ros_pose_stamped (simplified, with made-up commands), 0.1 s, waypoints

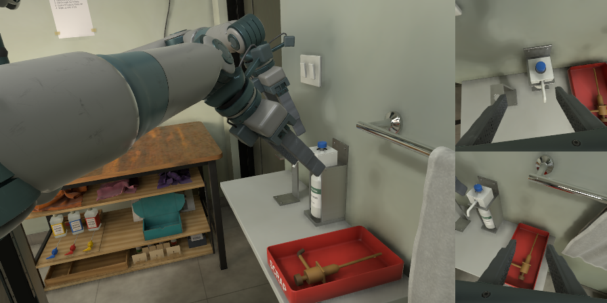R 632 -317 291, 66 15 -73, 22 -98 0, 56. L 718 -59 284, 42 1 -91, 2 -100 0, 90. Base. Camera 391 -816 522, 18 92 -34, 97 -23 -9
right_pose: {position: {x: 0.6318, y: -0.3167, z: 0.2911}, orientation: {x: -0.925, y: -0.103, z: -0.363, w: 0.041}}
right_gripper: {position: 0.0557}
left_pose: {position: {x: 0.7182, y: -0.0592, z: 0.2837}, orientation: {x: -0.977, y: -0.009, z: -0.213, w: 0.002}}
left_gripper: {position: 0.0900}
base: {forward: 0.0000, left: 0.0000, turn_left: 0.000}

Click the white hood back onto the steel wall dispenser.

finished: true
